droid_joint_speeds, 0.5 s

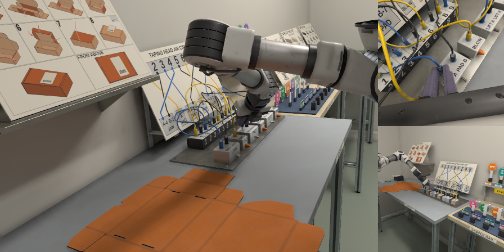R joints -28 106 110 128 142 47 -86, 675 -302 80, 53 -50 -69, -68 -73 1, 10. Torso joints 660. Base. Camera 219 797 458, 50 -81 -30, -86 -50 -9

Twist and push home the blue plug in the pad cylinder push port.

[0.03, -0.11, 0.09, -0.04, 0.14, 0.02, -0.03, 1.00, -0.002, 0.000, 0.000, 0.000]
